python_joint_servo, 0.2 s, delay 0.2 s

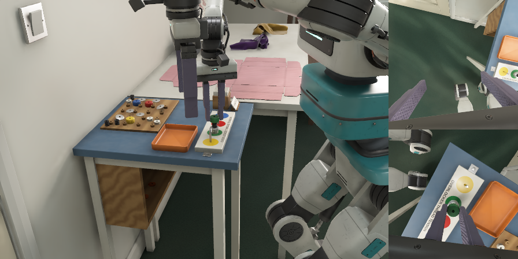R joints 122 30 -129 119 -74 59 164, 378 -134 72, 0 0 -100, 100 2 0, 28. L joints 118 33 -98 87 -67 98 -126, 480 166 258, 0 0 -100, 0 -100 0, 128. Torso joints 280. Base. Camera 544 917 561, -9 -89 -45, -99 12 -4
right.servo_j([2.123, 0.517, -2.250, 2.071, -1.287, 1.036, 2.860])
right.gripper.move(0.028)
left.servo_j([2.052, 0.578, -1.719, 1.519, -1.175, 1.710, -2.202])
left.gripper.move(0.128)
torso.move(0.280)
base.move(0.000, 0.000, 0.000)

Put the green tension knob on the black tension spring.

right.servo_j([2.121, 0.515, -2.253, 2.073, -1.292, 1.031, 2.865])
right.gripper.move(0.040)
